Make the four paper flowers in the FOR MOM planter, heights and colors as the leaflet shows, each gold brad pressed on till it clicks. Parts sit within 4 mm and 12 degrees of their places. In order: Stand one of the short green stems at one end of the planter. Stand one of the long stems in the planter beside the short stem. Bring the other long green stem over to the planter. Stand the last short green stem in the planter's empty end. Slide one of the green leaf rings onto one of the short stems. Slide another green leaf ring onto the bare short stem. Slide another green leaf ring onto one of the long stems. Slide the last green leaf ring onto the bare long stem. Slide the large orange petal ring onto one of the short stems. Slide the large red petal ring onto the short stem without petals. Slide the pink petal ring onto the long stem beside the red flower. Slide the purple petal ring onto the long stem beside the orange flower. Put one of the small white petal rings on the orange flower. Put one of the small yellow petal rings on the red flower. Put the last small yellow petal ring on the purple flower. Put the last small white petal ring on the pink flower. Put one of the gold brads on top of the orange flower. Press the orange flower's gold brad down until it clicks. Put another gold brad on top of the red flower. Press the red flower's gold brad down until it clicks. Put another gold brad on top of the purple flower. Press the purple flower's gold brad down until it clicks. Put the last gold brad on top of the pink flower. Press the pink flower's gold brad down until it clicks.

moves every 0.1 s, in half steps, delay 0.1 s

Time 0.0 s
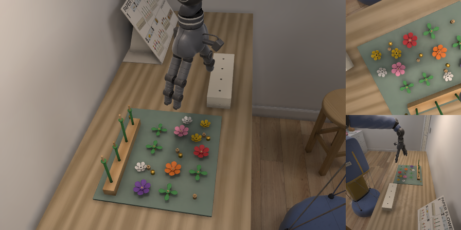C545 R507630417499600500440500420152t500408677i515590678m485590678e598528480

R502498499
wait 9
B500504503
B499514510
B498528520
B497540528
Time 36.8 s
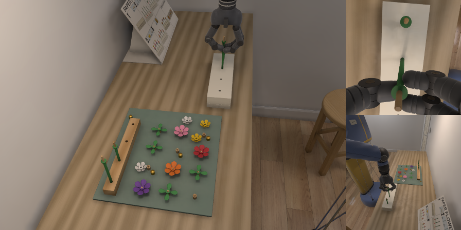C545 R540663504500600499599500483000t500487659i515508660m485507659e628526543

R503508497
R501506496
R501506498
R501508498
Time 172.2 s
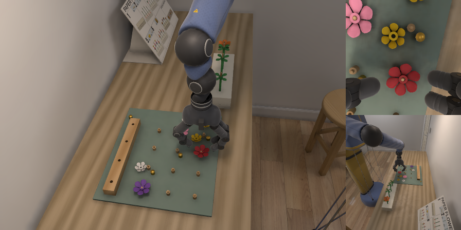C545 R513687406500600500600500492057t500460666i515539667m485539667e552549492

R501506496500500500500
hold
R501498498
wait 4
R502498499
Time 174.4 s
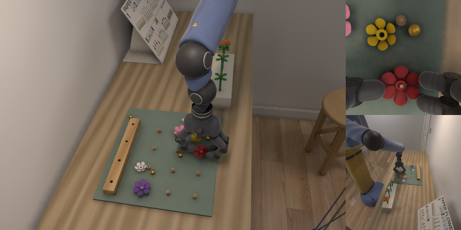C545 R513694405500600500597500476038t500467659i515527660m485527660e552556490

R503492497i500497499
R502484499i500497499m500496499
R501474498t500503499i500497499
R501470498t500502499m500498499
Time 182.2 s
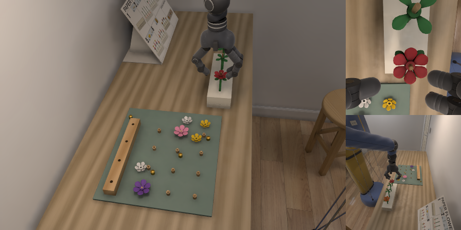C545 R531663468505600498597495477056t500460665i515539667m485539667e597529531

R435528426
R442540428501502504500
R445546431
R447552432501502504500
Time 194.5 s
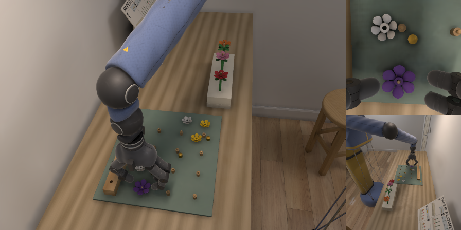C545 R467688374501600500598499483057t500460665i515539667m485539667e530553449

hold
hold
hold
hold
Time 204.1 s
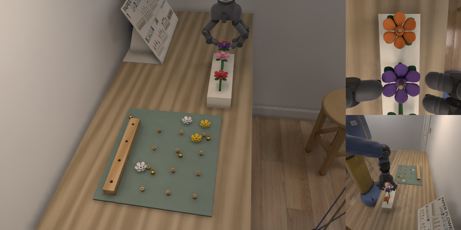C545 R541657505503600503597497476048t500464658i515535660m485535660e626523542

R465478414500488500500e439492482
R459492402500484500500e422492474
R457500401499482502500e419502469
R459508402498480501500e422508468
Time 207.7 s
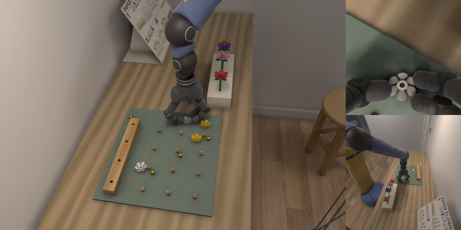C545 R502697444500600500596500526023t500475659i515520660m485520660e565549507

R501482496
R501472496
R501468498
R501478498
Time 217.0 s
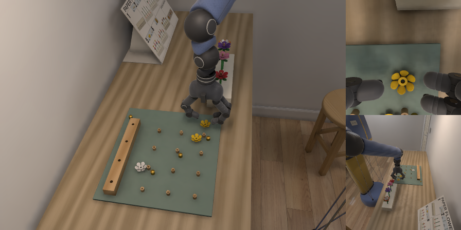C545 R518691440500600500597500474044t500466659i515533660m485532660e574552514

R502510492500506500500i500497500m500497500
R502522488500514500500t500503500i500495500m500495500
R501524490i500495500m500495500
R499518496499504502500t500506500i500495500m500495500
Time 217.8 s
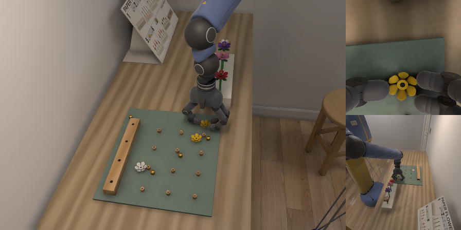C545 R518697439500600500595500467029t500472659i515524660m485523660e574557513

Rt500504500i500495500m500495500
Rt500501500i500498500m500495500
Rt500499500i500500499m500495500
Rt500499499i500500499m500495500
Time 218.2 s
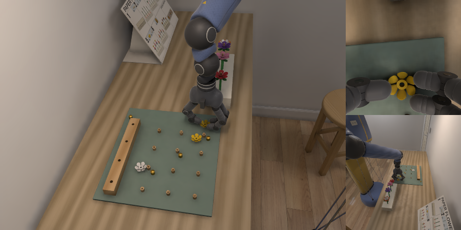C545 R518697439500600500595500467023t500474659i515521661m485518660e574557513

Rm500495500
Rm500495499
R501490498t500503499m500499499
R501482498t500505499i500498500m500499499
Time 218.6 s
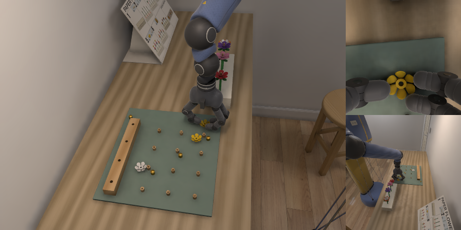C545 R518697439500600500595500467021t500473659i515521660m485513660e574557513

R501474498
R501470498m500499500
R501478496t500505501i500495501m500496501
Rt500505501
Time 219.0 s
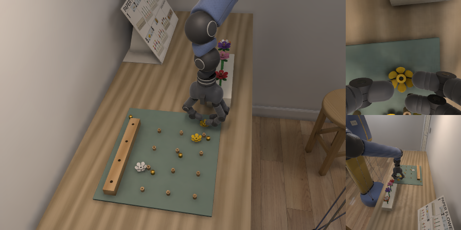C545 R518692439499600500595500467015t500478658i515519660m485513660e575554514

Rt500505501i500495500m500495500
Rt500502500i500498500m500499500
Rt500492500i500510500m500515500
Rt500483500i500518500m500521500
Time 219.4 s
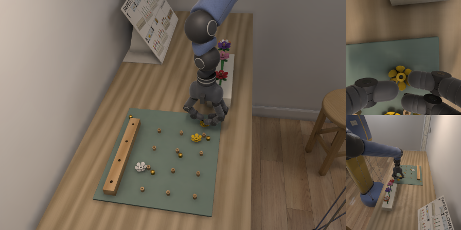C545 R518692438500600500595500467006t500483659i515514660m485509660e575554514

hold
Rm500513499
Rm500507500
hold
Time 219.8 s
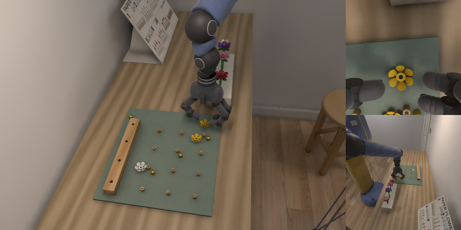C545 R518692438500600500595500467040t500467659i515531660m485529660e575554514

hold
R500508500500486500500t500502500i500495500m500495500
R499520502500476500500
R499522502500482500500t500502500i500495500m500495500
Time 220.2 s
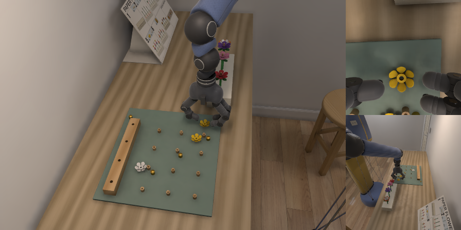C545 R518693439500600500597500474041t500467659i515530660m485530660e575554514

R499516502502490501500t500506500i500494500m500495500
R500508500i500495500m500495500
R501502496500500500500i500495500m500495500
Rt500503500i500495500m500495500
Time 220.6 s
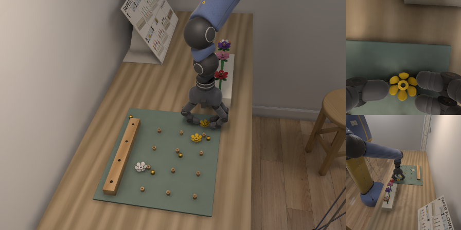C545 R518697439500600500598500481029t500472659i515524660m485524660e574556513

Rt500503500i500495500m500495500
Rt500504500i500495500m500495500
Rt500499500i500498500m500495500
R502498499t500501498i500499499m500499499
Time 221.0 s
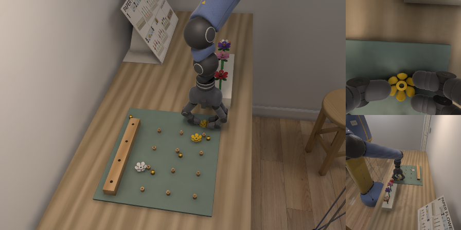C545 R518697439500600500598500481023t500474660i515519661m485519660e574556513

Rt500503498i500498498
Rt500503498i500499499
R501496498t500502499
R501490498
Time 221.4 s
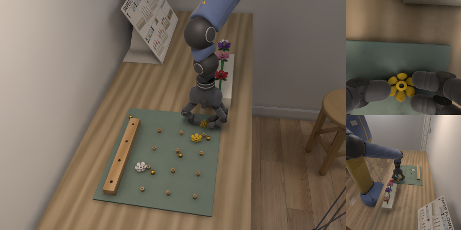C545 R518697439500600500598500481023t500474659i515519660m485519660e574556513

R501482496
R501474496
R501470498
R500480500
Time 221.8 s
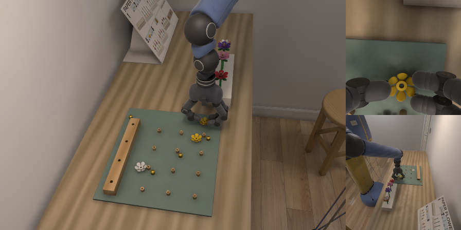C545 R518694439500600500598500481023t500474658i515519660m485519660e574554513

hold
R501498496
hold
hold
hold
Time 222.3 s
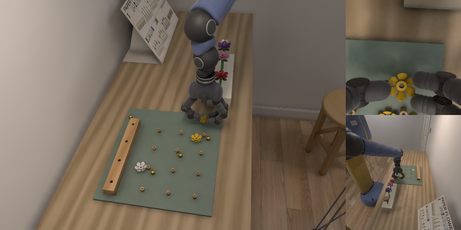C545 R518691439500600500598500481023t500474658i515519660m485519660e574553514

R510478509
R516458522500504500500
R523444534501516498500t500502499e536464534
R529436544501526496500e543458538
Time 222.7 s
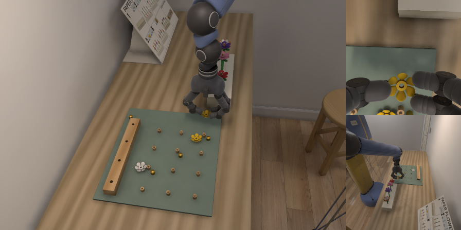C545 R520686443500600500597500478023t500474658i515519660m485519660e577550517

R527438544499532496500e547464537
R526444539499534496500
R526450539499534496500
R527448544499534496500
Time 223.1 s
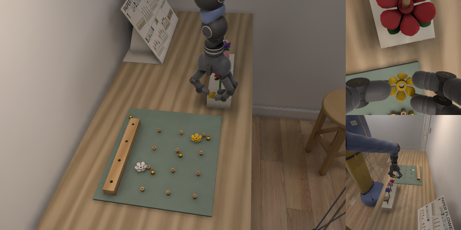C545 R526673453502600499589498455023t500474658i515519660m485519660e587542525

R531444549499532496500
R535444550499528496500
R530456545499516496500
R524474532e537480517
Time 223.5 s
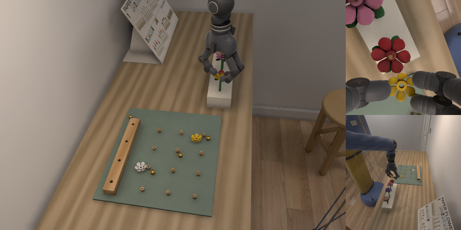C545 R533661464504600497577495436023t500474658i515519660m485519660e601536533

R511492518
R504502507
hold
R502500499
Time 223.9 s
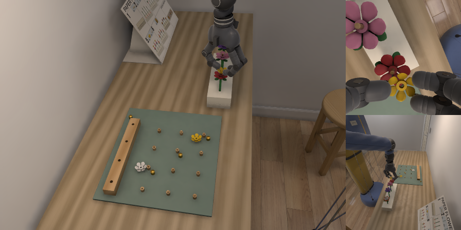C545 R535660468505600497576494435023t500474658i515519660m485519660e606533535

hold
hold
hold
R499498502
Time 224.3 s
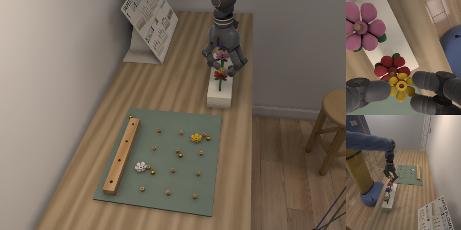C545 R536661468505600497576494435023t500474658i515519660m485520660e606533535

R498498506
R498498508
R498498508
R500500506502500499500
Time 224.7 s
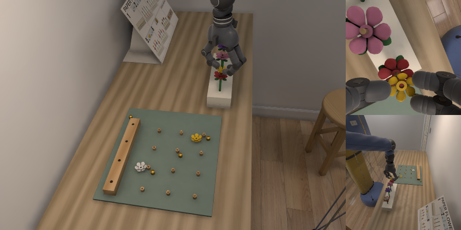C545 R535661470505600497576494435023t500474658i515519660m485519660e607533535

R501502504
R499502504
R499502504
R500504500
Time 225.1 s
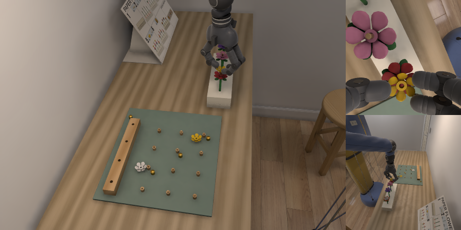C545 R535662472506600498576494435023t500474658i515519660m485519660e606534535

R501506498
R501508498
R501508496
R501506496
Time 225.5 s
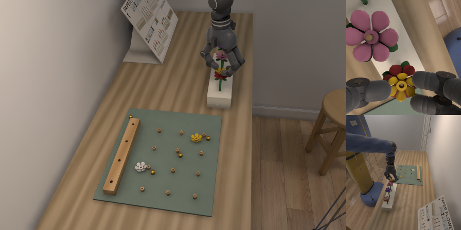C545 R535664472506600498576494435023t500474658i515519660m485519660e606535535

R501506496
R503506497
R502506499
R501504498
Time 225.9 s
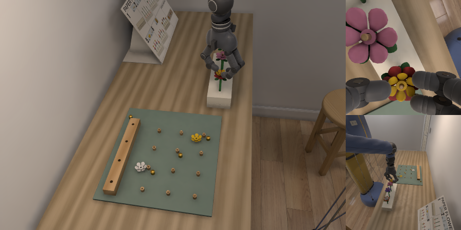C545 R535666472506600498576494435023t500474658i515519660m485520660e606536535

hold
hold
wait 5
Rt500501500m500499499
Ri500499500m500499500
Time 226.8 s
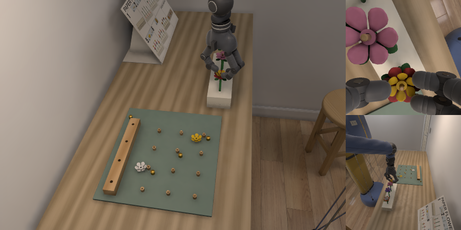C545 R535666472506600498576494435023t500474658i515519660m485520660e606536535

Rt500499500i500501500m500501500
Rt500498500i500502500m500502500
Rt500496500i500504500m500504500
Rt500495500i500505500m500505500
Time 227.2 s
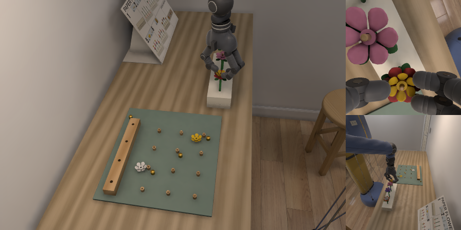C545 R535667472506600498576494435025t500473658i515520660m485521660e606536535

Rt500492500i500512500m500511500
Rt500495500i500510500
hold
hold
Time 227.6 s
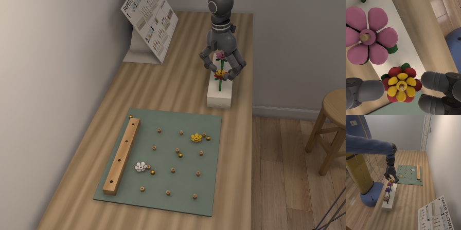C545 R535667472506600498576494435042t500466658i515531660m485531660e606537535

R501494496
R497484489
R490476478
R480488454500506500500
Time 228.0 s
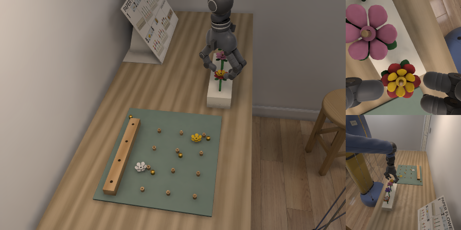C545 R534665471505600498576494435044t500465658i515532660m485532660e605536535

R468508432502512501500
R462528420501520502500
R460538417501526502500e434536461
R463544416503528503500e432538456
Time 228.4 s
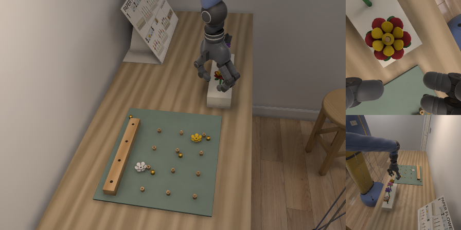C545 R527668456504600498568495427044t500465658i515532660m485532660e594540529

R460544417503530505500e435542453
R463544416503530505500
R462542418503528505500
R464544418503522505500
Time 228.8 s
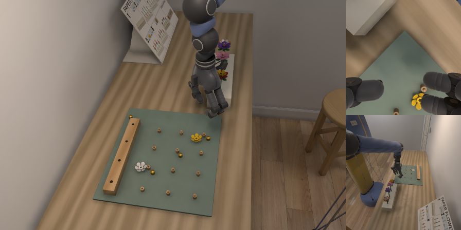C545 R518679438502600499549498413044t500466658i515533660m485532660e578548517

R464542424501516502500
R472538441501508502500
R484532462
R494522479499500502500e488514484
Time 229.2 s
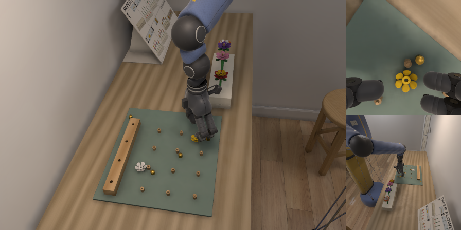C545 R510688424501600501540500408044t500466658i515533660m485532660e566558505

R498514491
hold
hold
hold
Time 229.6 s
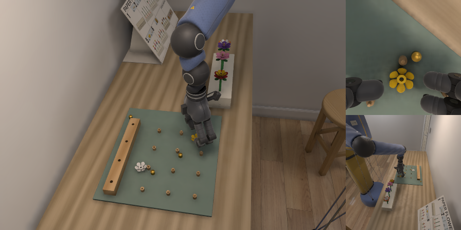C545 R510691422500600500540500408044t500466658i515533660m485532660e564561502

hold
R499510498t500503500i500495500m500495500
R498522499
R500522500t500506500i500495500
R499516498t500505500i500495500m500495500
